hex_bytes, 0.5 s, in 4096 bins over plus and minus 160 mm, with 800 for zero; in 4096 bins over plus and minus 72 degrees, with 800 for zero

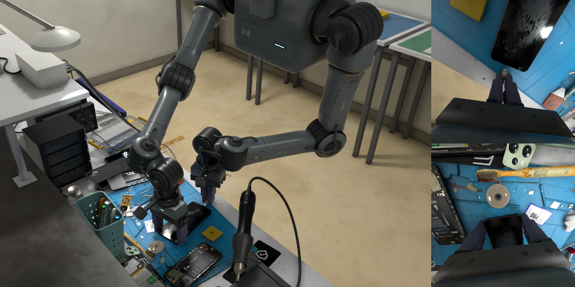R -120 894 853, 0 100 0, -81 0 59, 75. L -15 893 999, 0 100 0, -91 0 42, 9. Base. Camera 910, 0 57 82, 100 -1 0

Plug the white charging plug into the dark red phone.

8008008008008008004D58238107FB8008007F2FFF800800800
